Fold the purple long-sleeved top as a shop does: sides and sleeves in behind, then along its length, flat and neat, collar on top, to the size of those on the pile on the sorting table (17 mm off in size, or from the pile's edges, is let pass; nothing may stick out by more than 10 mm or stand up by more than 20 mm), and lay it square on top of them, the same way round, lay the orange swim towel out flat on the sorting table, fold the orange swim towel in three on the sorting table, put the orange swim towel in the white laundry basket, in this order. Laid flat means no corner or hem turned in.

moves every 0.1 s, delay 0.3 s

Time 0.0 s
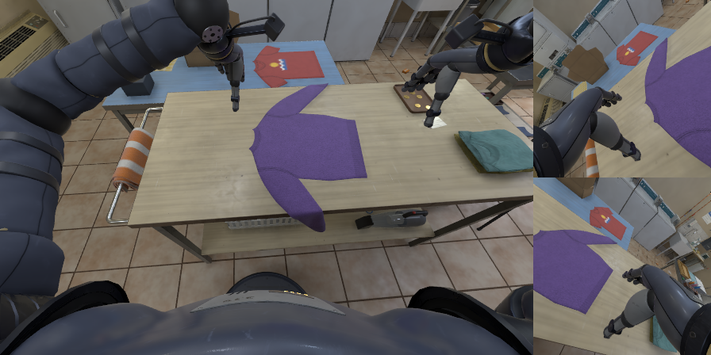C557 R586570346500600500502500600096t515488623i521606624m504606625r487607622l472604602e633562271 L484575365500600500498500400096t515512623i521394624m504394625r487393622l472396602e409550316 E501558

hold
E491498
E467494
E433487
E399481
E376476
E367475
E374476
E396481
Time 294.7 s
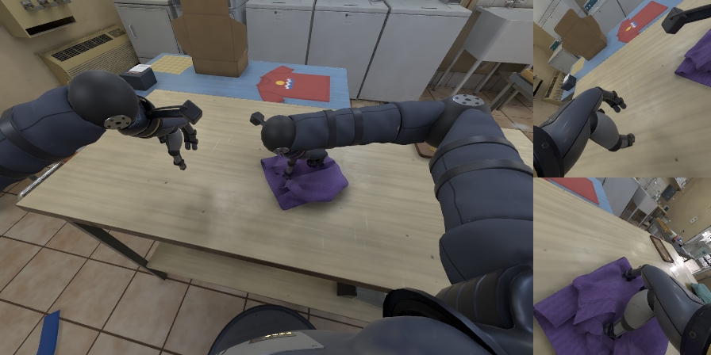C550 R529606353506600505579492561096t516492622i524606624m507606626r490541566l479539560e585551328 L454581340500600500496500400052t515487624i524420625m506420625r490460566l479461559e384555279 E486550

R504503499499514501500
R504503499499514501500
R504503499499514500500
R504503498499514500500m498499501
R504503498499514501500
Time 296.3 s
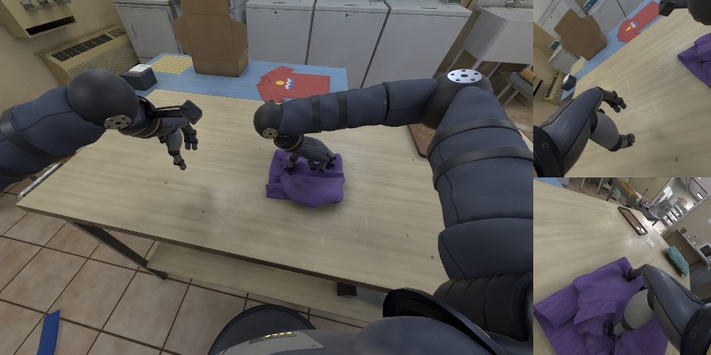C550 R533606351508600502598492520096t516492622i524606624m506606626r490541566l479539560e579542330 L454581340500600500496500400052t515487624i524420625m506420625r490460566l479461559e384555279 E486550

hold
R500495500e499492499
R500489500e501482497
R501484499499497501500t501499500e501475495
R501481499499494501500t499497501e502472493
R501480500500489501500m501500500e505472491
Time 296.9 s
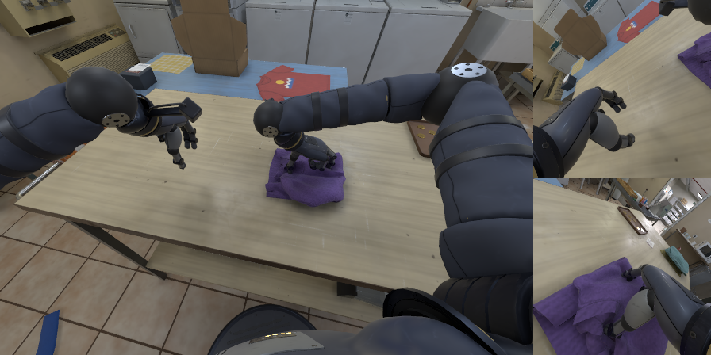C550 R533605351508600501598492519096t516491622i524606624m506606625r490541566l479539560e578539330 L454580340500600500496500400052t515487624i524420625m506420625r490460566l479461559e384554279 E486550

R501482500500486501500t499498500e507474490
R502483501499484501500e509474488
R503484502499484501500e510477487
R504484502499484501500e514484488
R505485502499484501500
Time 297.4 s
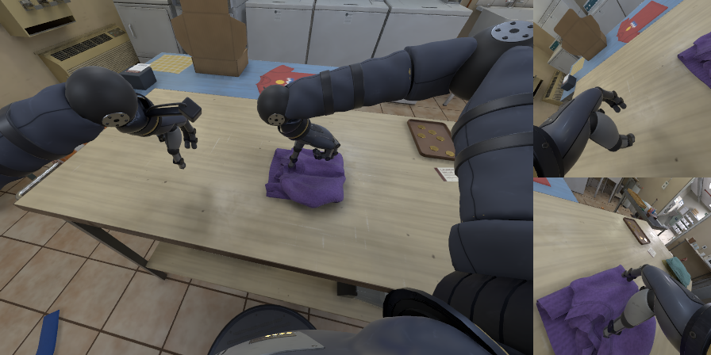C550 R533595351506600502594494534096t516488623i524606624m506606626r490541566l479539560e580525326 L454580340500600500496500400052t515487624i524420625m506420625r490460566l479461559e384554279 E486550

R506486502499484501500
R507487503499484501500
R508488504499484500500
R508489504500484501500
R508490504500484501500
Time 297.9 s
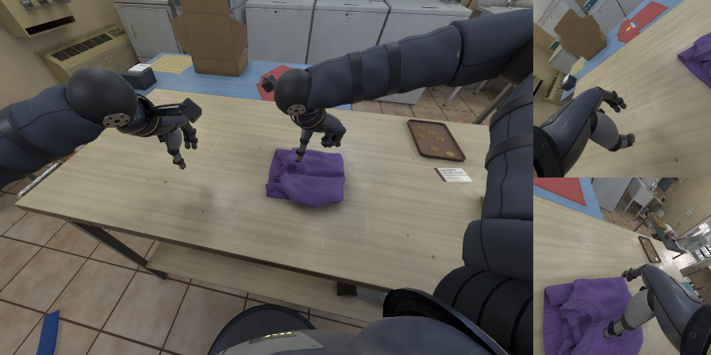C550 R535587352503600501580497560096t516488623i524606624m506606626r490541566l479539560e588518320 L454581340500600500496500400052t515487624i524420625m506420625r490460566l479461559e383554279 E486550

R509491504499484501500
R510493505499485501500
R511493506500485501500
R512495505499484501500
R512497505499484501500
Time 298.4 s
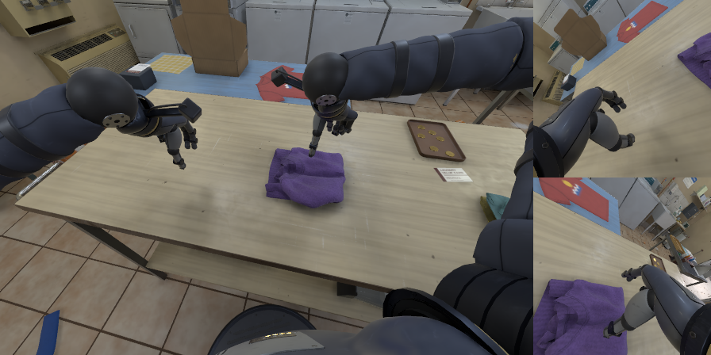C550 R539581354502600500559499581096t516488623i524606624m506606626r490541566l479539560e600519313 L454581340500600500496500400052t515487624i524420625m506420625r490460566l479461559e383554279 E486550

R510498505500488501500
R507499504500492501500
R503500502500496500500
hold
R500500499500500500500 L500500500
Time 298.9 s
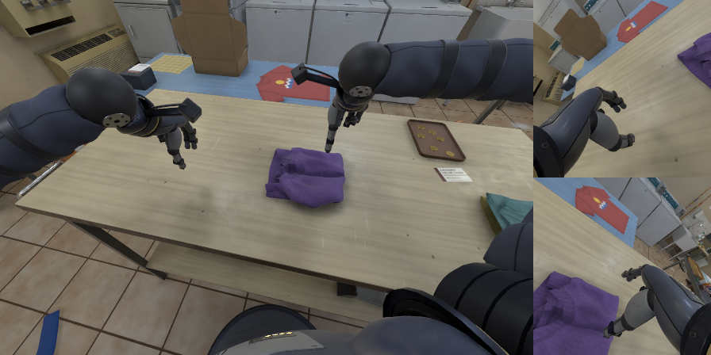C550 R545579357500600499535501594096t516488623i524606624m506606626r490541566l479539560e612524305 L454581340500600500496500400052t515487624i524420625m506420625r490460566l479461559e383554279 E486550

hold
R500499500
hold
hold
hold
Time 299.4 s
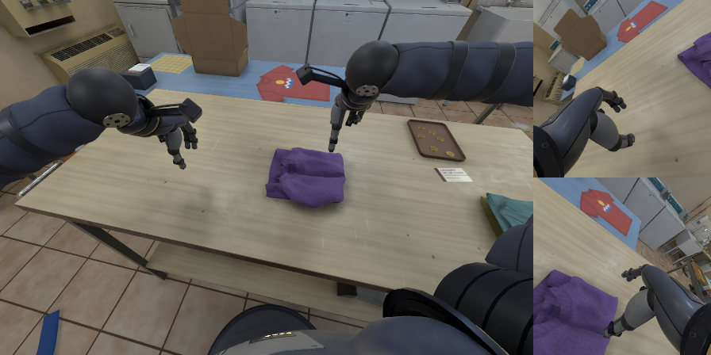C550 R546579358500600499531501595096t516488623i524606624m506606626r490541566l479539560e614525304 L454581340500600500496500400052t515487624i524420625m506420625r490460566l479461559e384554279 E486550

hold
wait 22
R497501498500496500500t499514502i500492501m500492500 L502500501500503500500t500490500i500508500m500508500
R494501495500491500500t499518502i500488501m500488500 L505500503500506500500t500487500i500512500m500512500
R492501493500487500500i500487501m500489500 L507500505500509500500i500511500m500512500
R490502491500484500500t500511500i500489500m500489500 L509501506500512500500t501495499i499502500m500502500
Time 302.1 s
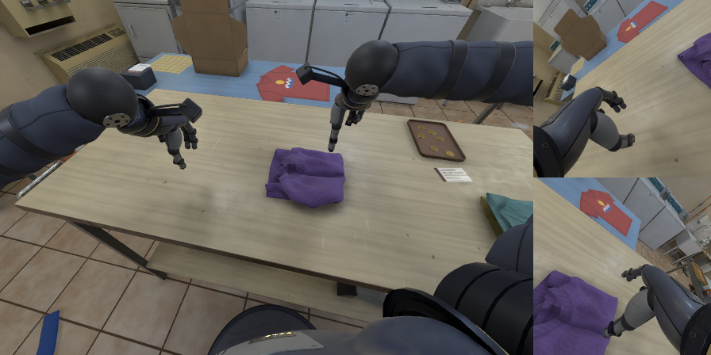C550 R546579358500600499531501595096t516488623i524606624m506606626r490541566l479539560e613525304 L454581340500600500495500400051t515486624i524420625m506420625r490460566l479461559e384554279 E486550

R488502491500483500500t500511500i500489500m500488500 L509501506500513500500t500499500i500502500m500502500
R488502491500482500500t500512500i500490500m500488500 L509500506500513500500t500496499i500504499m500502499
R488502491500482501500t500511500i500489500m500488500 L509500506500512500500t501488497i499508498m500507498r500500497l500500498
R488502490500483501500t500509500i500488500m500488500 L509500506501512500500t500498500i500502500m500501500r499500500l501500500
R489502490500483500500t500504500i500492500 L510500506501513499500t501494499i500503500m500503500r500500498l500500499
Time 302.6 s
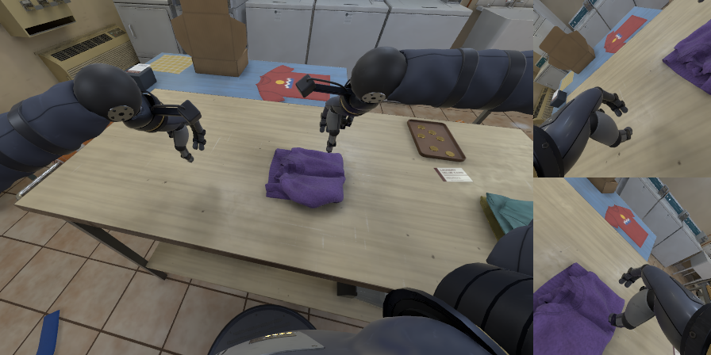C550 R540580354501600499504501600059t515512625i524585626m506586626r490541566l479539560e616527302 L458581343500600500476500403028t515474624i524431625m506431625r490460566l479461559e385555280 E486550

R489501491500482500500t501504499i500497499m500497499l500500499e504501495 L509500506500513499500t499507502i501496501m500498501r500500502l500500501
R488502491500482501500t500501500i500496500m500497500l501500500 L509501506500513500500m500498501
R488502491500483501500t500504499i500496499m500497499 L510501506500512500500
R489502490500483500500t501511497i499493499m500493498r500500498l500500498 L510500506500512500500
R489502491500483500500t500503500i500499500m500499500r500499500l500499500 L509500506500513500500
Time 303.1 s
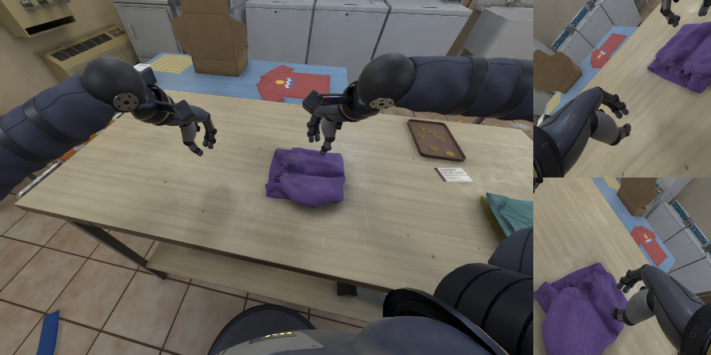C550 R535581349501600499475501597036t515522625i524573625m506573625r490541566l478539560e618530300 L463581346500600500456500410017t516468623i524436625m506435624r490460564l479461559e387557282 E486550

R488502491500483501500t501508499i500497500m500497500r500500499l500500499 L509501506500513500500
R488501491500482501500t499495502i501502501m500501502r500500501l500500501 L509501507500512499500
R488502491500482500500m500501501r500500501 L510500507500512499500
R489502491500483500500 L510500506500513500500
R488502491500483500500i500501500e497498503 L509500506500513500500
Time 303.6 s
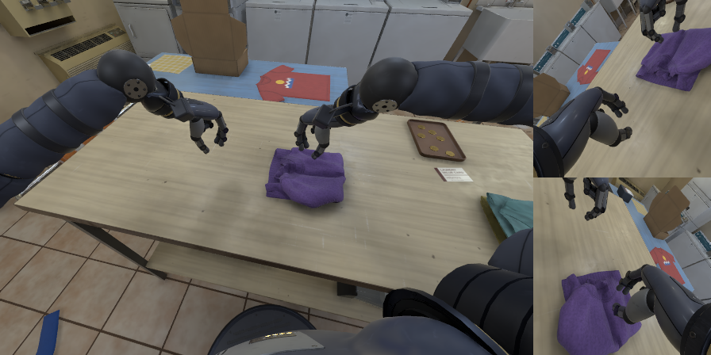C550 R528582344500600500443500582022t516530623i524567625m506568625r490540565l479539559e619531300 L468581350500600500434500425026t515473624i524433625m506433625r490460566l478461559e391558286 E486550

R488502490500483501500e496498503 L509500506500512500500
R488502490500482501500 L509500506500512500500
R489502491500482500500 L509500506500513500500
R489502491500483500500 L510501506500513500500
R488501491499483500500 L509501506500512500500
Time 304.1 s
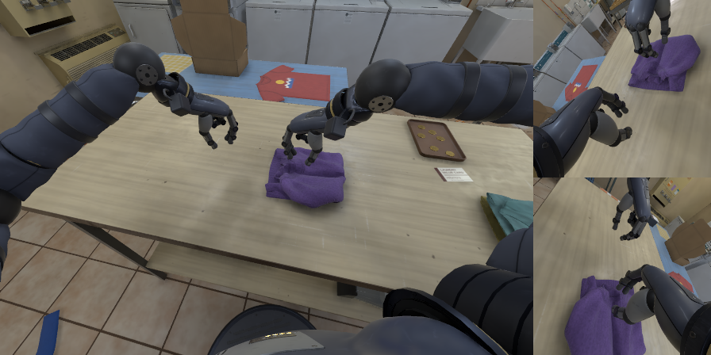C550 R522583339501600500422500562030t515525625i524569625m506570626r490540566l479539559e618531301 L473581353500600500420500440026t515473624i524433625m506433625r490460566l478461559e396559290 E486550

R488502491499483500500 L509500506500512500500
R488502491500483501500 L509500506501512500500e513498508
R491501493500486501500 L508500505501510500500e510496506
R494501495500491500500 L505500503500507500500
R497500497500495500500
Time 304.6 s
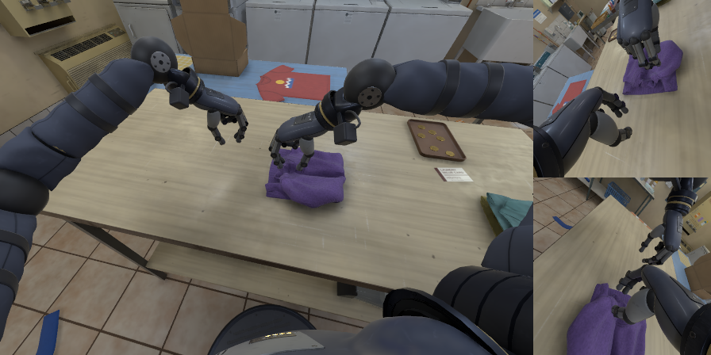C550 R515584334501600500405501531030t515525625i524569625m506570626r490540566l479539559e615532305 L478582356500600500407500462026t515473624i524433625m506433625r490460566l478461559e404559295 E486550

L500500500
hold
L500500500
hold
L499500500
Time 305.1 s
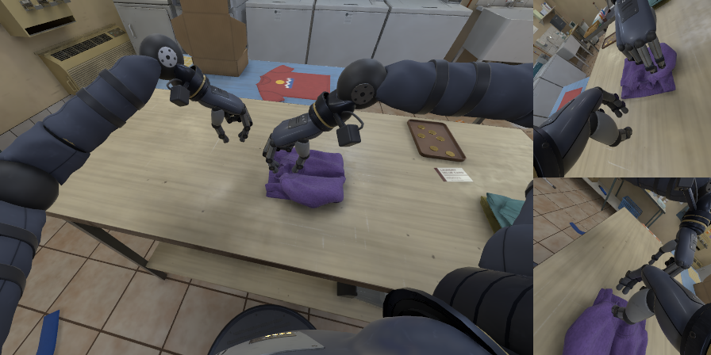C550 R513584332500600500402500519030t515525625i524569625m506570626r490540566l479539559e613532307 L480582358500600500404500470026t515473624i524433625m506433625r490460566l478461559e407558297 E486550

R499500500 B500500498
L498500500 B500500497
R499500500 B500500496
R498500500 L498500499 B500500495
R497500500500499500500 L497500499500499500500 B500500493
R496500500 L495499499 B500500492
R495500500500499500500 L494499499500499500500 B500500491
R494500500500498500500 L493500498500499500500 B500500490
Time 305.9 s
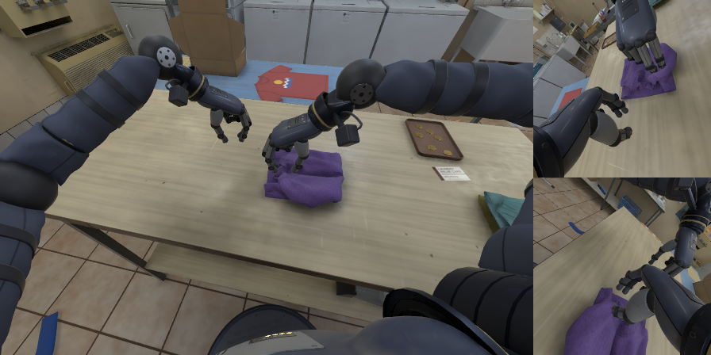C550 R512584332500600500402500519030t515525625i524569625m506570626r490540566l479539559e613532307 L479582358500600500405500470026t515473624i524433625m506433625r490460566l478461559e406558297 E486550

R494500500500498500500 L492500498500498500500 B500500489
R493500500500498500500 L491500498500498500500 B500500489
R492500500500498500500e492494505 L490500497500498500500 B500500488
R491500500500498500500 L489500497500498500500 B500500486
R490499500500498500500 L488500497500497500500 B500500485
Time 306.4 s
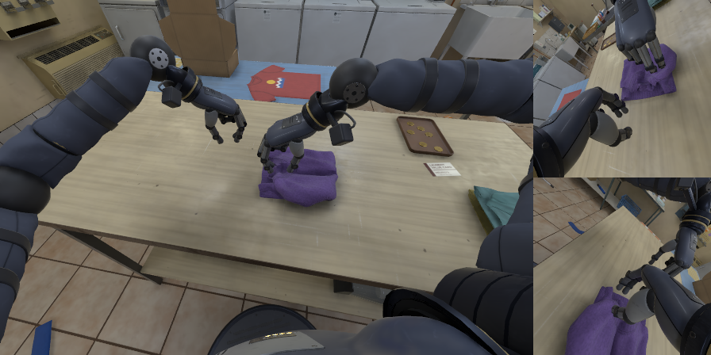C550 R510584333500600500401500516030t515525625i524569625m506570626r490540566l479539559e610531310 L476582357500600500405500468026t515473624i524433625m506433625r490460566l478461559e404559295 E486550

R490499500500497500500 L488500497500497500500 B500500484
R489500500500497500500 L487500497500497500500 B500500483
R488500500500497500500 L486500496500497500500 B500500482
R487500499500497500500 L484500495500497500500 B500500482
R486500499500496500500 L483500495500497500500 B500500481
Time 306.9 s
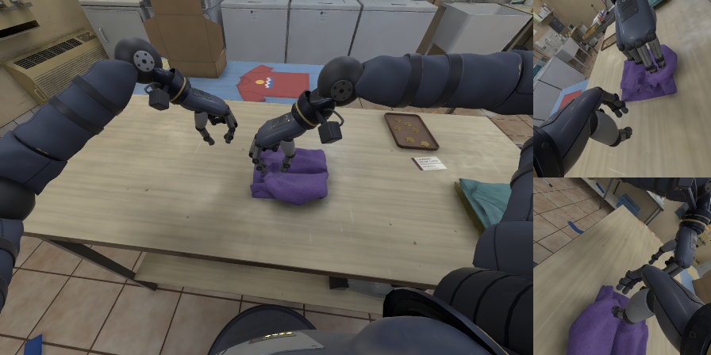C550 R505584333500600500401501512030t515525625i524569625m506570626r490540566l479539559e606529313 L470582356500600500407500463026t515473624i524433625m506433625r490460566l478461559e399560292 E486550

R485500499500496500500 L483500495500496500500 B500500480
R485500499500496500500 L483500494500496500500 B500500480
R485500499500496501500 L482499493500496500500 B500500479
R485500498500496501500 L481499493499496500500 B500500478
R484500498501496500500e485495507 L481500493499496500500 B500500477
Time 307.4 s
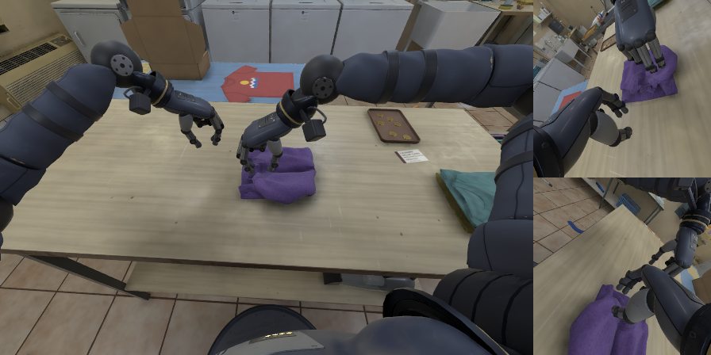C550 R499584333501600499400501506030t515525625i524569625m506570626r490540566l479539559e600528317 L463582354500600500409500459026t515473624i524433625m506433625r490460566l478461559e393561288 E486550

R484500498501496500500 L481500492500496500500e486498486 B500500477
R483499497500496500500 L480500492500496500500e485497484 B500500477
R482499497500496500500 L480500491500495500500 B500500476
R482500497500495500500 L480500490500495500500 B500500476
R482501496500495500500 L480500490500495500500 B500500475
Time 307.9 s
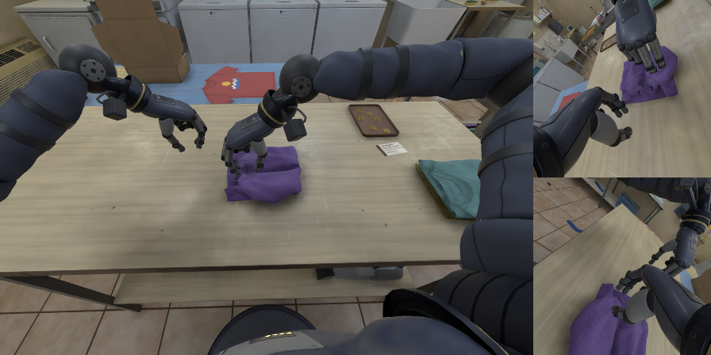C550 R489584332500600500400500498030t515525625i524569625m506570626r490540566l479539559e591527322 L452582349500600500413500451026t515473624i524433625m506433625r490460566l478461559e386561280 E486550

R482500496500495500500 L479500490500495500500 B500500475
R481499496500495501500 L479500489500496500500 B500500475
R481500495500495501500 L479500488499496500500 B500500475
R481500494500495500500 L479500488499495500500 B500500474
R482500494500495500500e481497504 L479499488500495500500 B500500474
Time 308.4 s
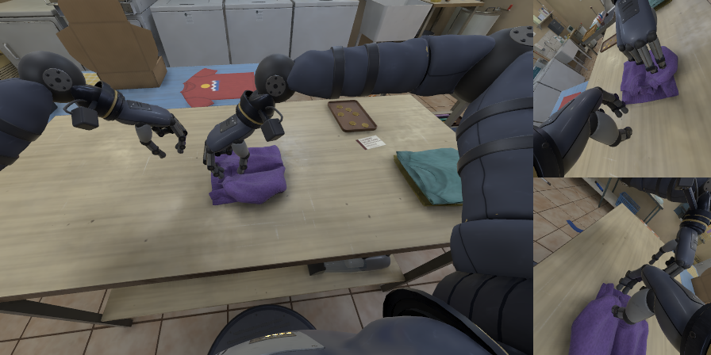C550 R480584330501600500401501489030t515525625i524569625m506570626r490540566l479539559e582527326 L441582345500600501418501443026t515473624i524433625m506433625r490460566l478461559e378561271 E486550

R482500494500495500500 L479499487500495500500 B500500474
R481500494500495500500 L479500486500495500500 B500500475
R481500494500495500500 L480500486500495500500 B500500475
R482500493500495500500 L480500485500495500500 B500500475
R482500492500495500500 L480500485500495500500 B500500474
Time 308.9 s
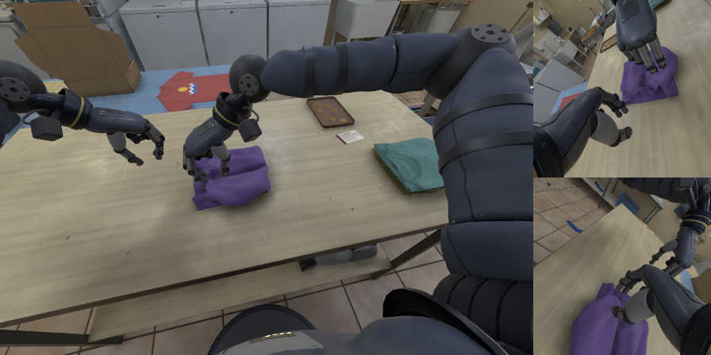C550 R470584327501600500402500480030t515525625i524569625m506570626r490540566l479539559e571527329 L430582338500600500423500436026t515473624i524433625m506433625r490460566l478461559e372561260 E486550

R482499492500495501500 L481500485499495500500 B500500475
R482500492500495501500 L481500485499495500500 B500500475
R483500492500495500500e481500501 L481500485500495500500 B500500476
R483500491500495500500e480498500 L482500484500495500500 B500500476
R483500491500496500500 L483500484500495500500 B500500476
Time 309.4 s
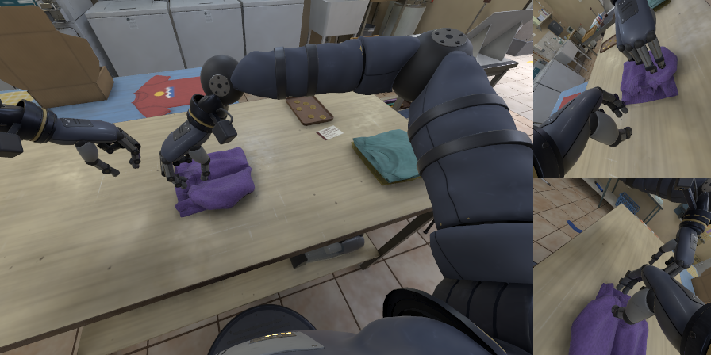C550 R460584323500600500404500470030t515525625i524569625m506570626r490540566l479539559e561529331 L419582330501600500429500429026t515473624i524433625m506433625r490460566l478461559e367560248 E486550

R484500491500496500500 L483500484500495500500 B500500476
R484499491500495500500 L484499484500495500500 B500500477
R484500491500495500500 L484500484500495500500 B500500478
R485500490500495500500 L484500484500496500500 B500500479
R485500490500496501500 L485500484500496500500 B500500480
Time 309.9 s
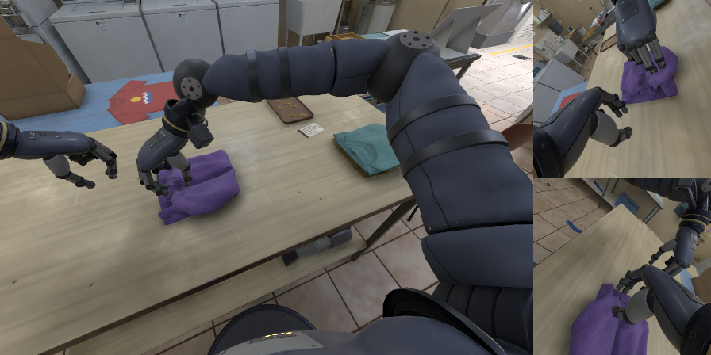C550 R451584319501600500407501462030t515525625i524569625m506570626r490540566l479539559e551530331 L409582322501600500436501423026t515473624i524433625m506433625r490460566l478461559e364558235 E486550

R486500491500496501500 L486500485499496500500 B500500480
R487500491500496500500 L487500485499496500500 B500500481
R488500491500496500500 L488499485500496500500 B500500481
R488500491500496500500e485498496 L488499485500496500500 B500500482
R489500491500496500500e486498496 L489500486500496500500 B500500483
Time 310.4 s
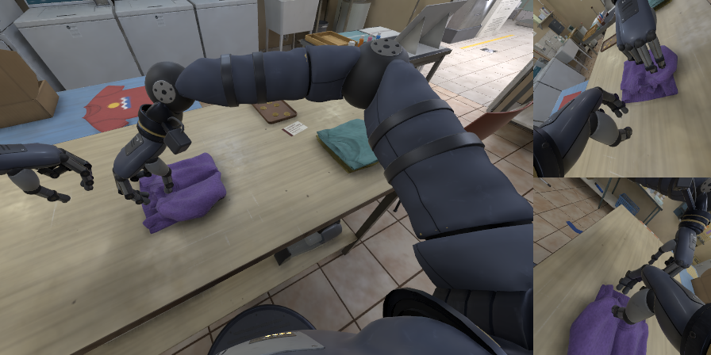C550 R442584314500600500411500455030t515525625i524569625m506570626r490540566l479539559e542532331 L401582314501600500443500418026t515473624i524433625m506433625r490460566l478461559e363554222 E486550

R489499492500497500500 L490500487500496501500 B500500485
R490500492500497500500 L490500487500497500500 B500500485
R490500492500497500500 L491500487500497500500 B500500486
R491500492500497500500 L492500488500497500500 B500500487
R492500493500497500500 L493500489500497500500 B500500488
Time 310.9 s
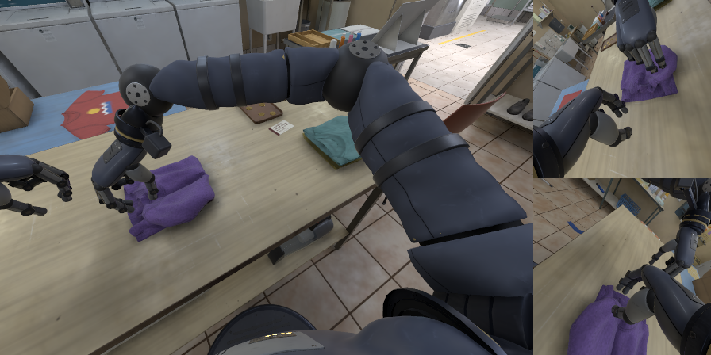C550 R437584310501600500414500449030t515525625i524569625m506570626r490540566l479539559e534532329 L395582307500600500449500414026t515473624i524433625m506433625r490460566l478461559e364550212 E486550

R493500493500497501500 L493500490500497500500 B500500489
R493500494500498501500 L493500490 B500500490
R494499494500498500500 L494500491500498500500 B500500491
R494499495500498500500 L495500492500498500500 B500500492
R495500495500498500500 L496500492499498500500 B500500494
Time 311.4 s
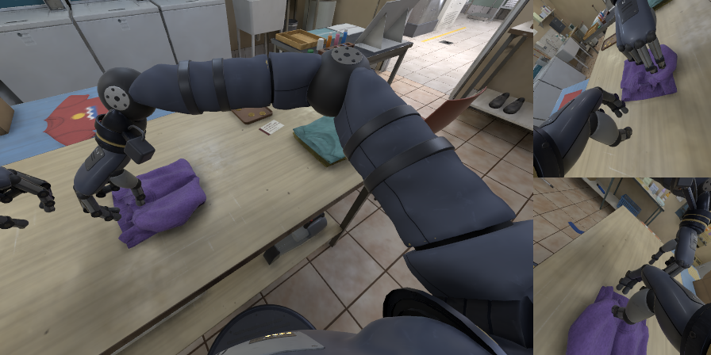C550 R431584305500600500417500444030t515525625i524569625m506570626r490540566l479539559e528534328 L390582300500600500454500411026t515473624i524433625m506433625r490460566l478461559e366546202 E486550

R496500496 L496500493499498500500 B500500495
R496500496500498500500 L496500494 B500500496
R497500497 L497499496500499500500 B500500497
R498500497 L498499497 B500500498
L499500497
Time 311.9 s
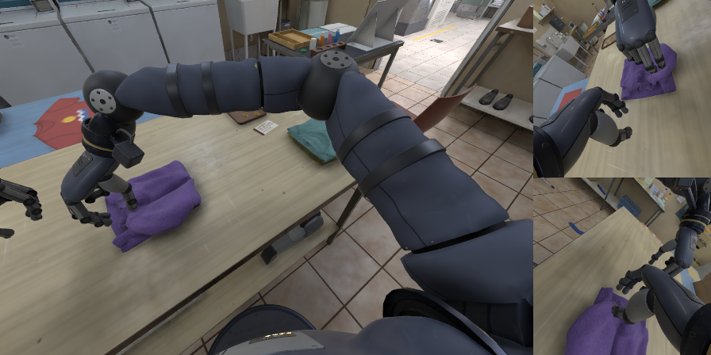C550 R428584303500600500419500441030t515525625i524569625m506570626r490540566l479539559e524534327 L387582296500600500457500410026t515473624i524433625m506433625r490460566l478461559e368543197 E486550

R499500499 L499500497
R499500499500499500500 L499500498500499500500
R499500499
hold
hold
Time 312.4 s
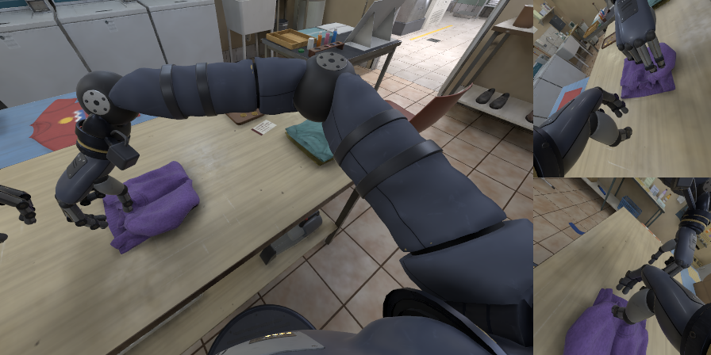C550 R427584302500600500420500440030t515525625i524569625m506570626r490540566l479539559e523535326 L386582294500600500458500409026t515473624i524433625m506433625r490460566l478461559e369542195 E486550

hold
E509500
E533499
E566496
E594494
E605493
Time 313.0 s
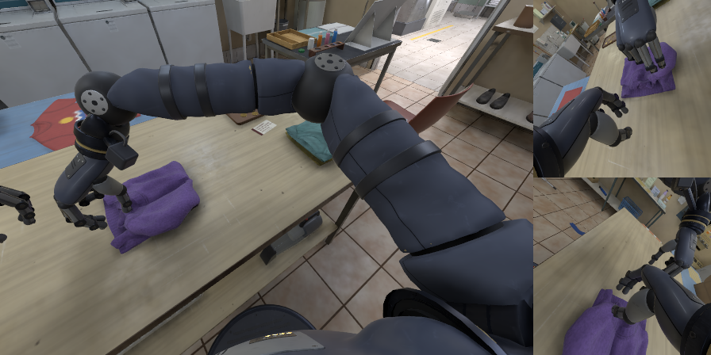C550 R427584301500600500421500439030t515525625i524569625m506570626r490540566l479539559e523535326 L386582294500600500459500409026t515473624i524433625m506433625r490460566l478461559e369542194 E486550

E594494
E565496
hold
hold
hold
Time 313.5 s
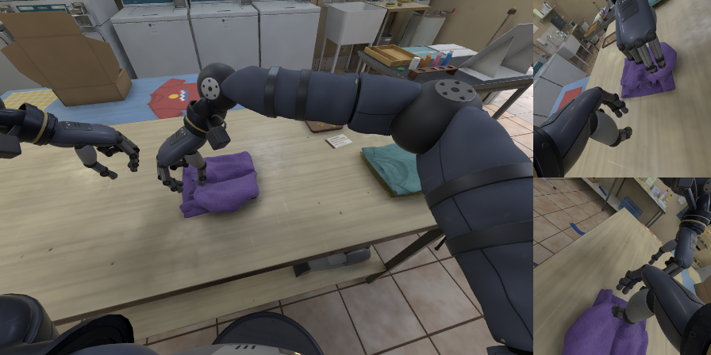C548 R463585326500600499402500479030t515525625i524569625m506570626r490540566l479539559e560535308 L423582337500600500424500435026t515473624i524433625m506433625r490460566l478461559e365543254 E511548

hold
hold
hold
R500502499 L511500507500502500500
R501505498 L523500514500505500500
R502508498 L533502521500508499500
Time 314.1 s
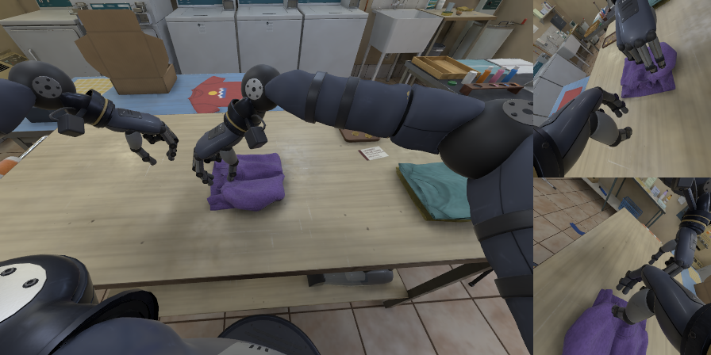C548 R475585330500600499400500491030t515525625i524569625m506570626r490540566l479539559e569535300 L436582345500600500417500445026t515473624i524433625m506433625r490460566l478461559e369543270 E518548

R503510498 L539503526500509499500
R502510497 L540504525501510500500
R501510497501501500500e504510501 L538504523501510500500
R501510498 L534505521501510499500
R501511499 L530507519501510499500
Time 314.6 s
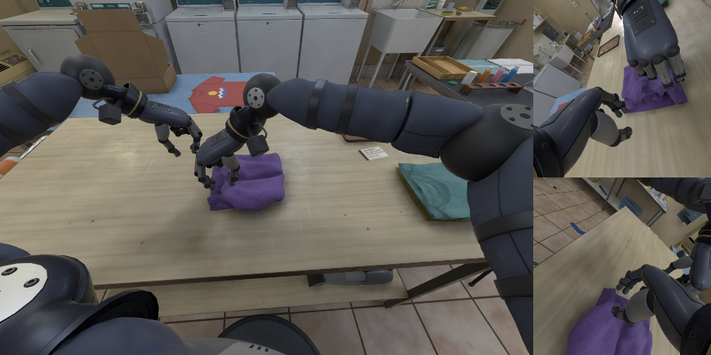C548 R475588329500600499400500491030t515525625i524569625m506570626r490540566l479539559e570537300 L451583355501600499411501455026t515473624i524433625m506433625r490460566l478461559e374551287 E518548

R501511500 L526509517501510499500
R500511499 L523510514500511499500
R500510499 L518510511500511499500
R500510500 L514511509501510499500
R500511500e500512501 L510512506501510499500
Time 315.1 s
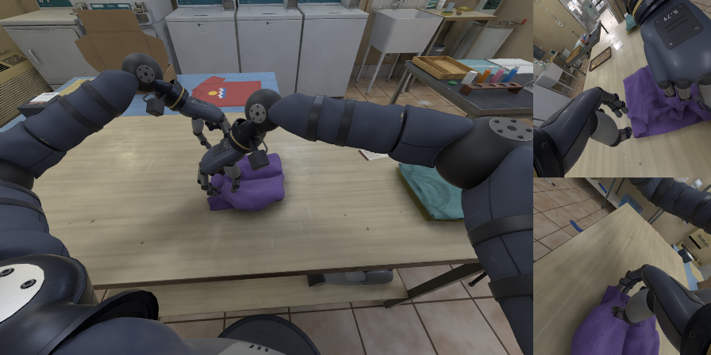C548 R476594328500600500400500492030t515525625i524569625m506570626r490540566l479539559e571541300 L467587365502600500404502473026t515473624i524433625m506433625r490460566l478461559e386561307 E518548

R500511500e501515501 L506514503501509499500e507504506
R500510500e500515501 L503520502500506500500
R500510500e501511500 L501525501
R500508499e501509500 L500525499500500500500
R500506500e501506500 L499519499
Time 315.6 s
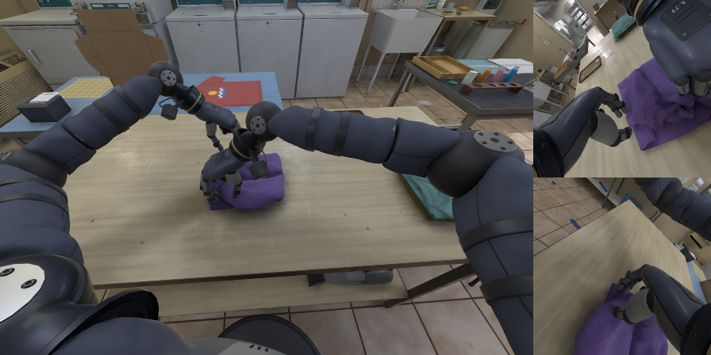C548 R476600328500600500400500492030t515525625i524569625m506570626r490540566l479539559e571547301 L473594369504600500400504491026t515473624i524433625m506433625r490460566l478461559e394565314 E518548

Re500502500 L499510500
L500504500
hold
hold
hold
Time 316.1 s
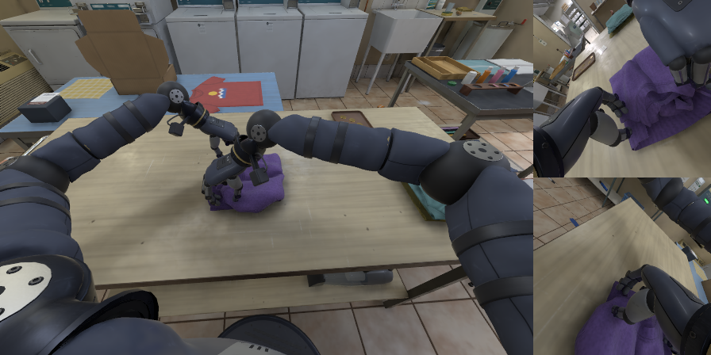C548 R476603329500600500400500492030t515525625i524569625m506570626r490540566l479539559e571551301 L473604369504600500400504492026t515473624i524433625m506433625r490460566l478461559e394568313 E518548

hold
hold
L500501500
L500502500
hold
L500502500
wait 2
L500501500
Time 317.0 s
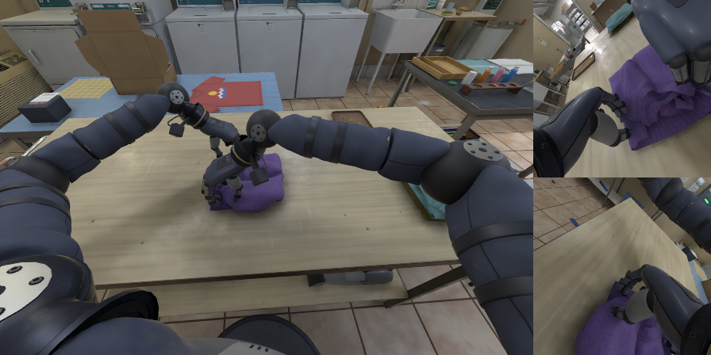C548 R475603329500600500400500492030t515525625i524569625m506570626r490540566l479539559e571551301 L473604369504600500400504492026t515473624i524433625m506433625r490460566l478461559e394568313 E518548

Li499500500
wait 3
R500502500
R500503500
R500503500
hold
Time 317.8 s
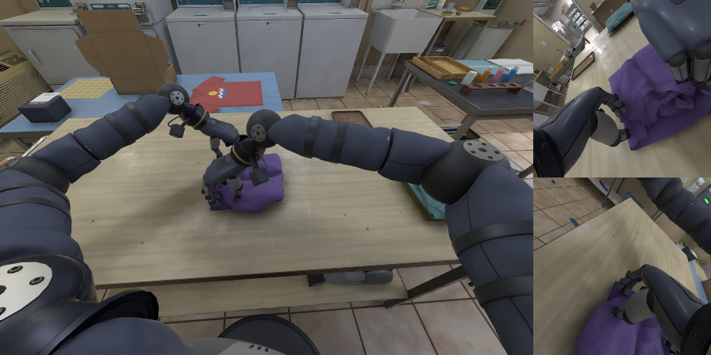C548 R475603329500600500400500492030t515525625i524569625m506570626r490540566l479539559e571551301 L473605369504600500400504492026t515474625i523433625m506433625r490460566l478461559e394568313 E518548

hold
Rt500499499 Li501501501
Rt500506500i500496500m500495500 L501501500t500495500i500504500m500504500
R502500500i500495500m500494500 L502501500t500494500i500505500m500505500
R503500500t500505500i500495500m500494500 L503501500i500507500m500505500
R504500500t500506500i500495500m500494500 L503500500t500495500i500506500m500505500
R503500500t500506500i500495500m500494500 L503501500t500495500i500506500m500505500
